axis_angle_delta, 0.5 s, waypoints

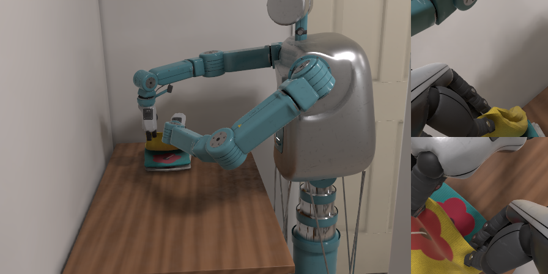R 597 -126 137, 10 -66 -74, -5 74 -67, 1, tips 16 35 125, 22 51 125, 5 52 125. L 490 -134 138, 6 -69 -72, -5 72 -70, 2, tips 14 -31 124, 21 -48 125, 4 -49 126. Base. Camera 273 1538 683, 7 -95 -32, -100 -6 -3

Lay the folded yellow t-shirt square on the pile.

right position: -0.2 1.8 -2.2; rotation: 0.88 0.36 -0.31 1.7; gripper: 0.0; thumb: 0.3 3.1 -1.4; index: -0.3 -1.8 -0.8; middle: 0.0 -0.8 -0.4
left position: -0.2 1.7 -2.3; rotation: 0.73 0.68 0.00 0.7; gripper: 0.0; thumb: 0.4 -3.0 -1.2; index: -0.3 1.9 -1.0; middle: 0.1 1.2 -0.7
base: 0.0 0.0 0.0
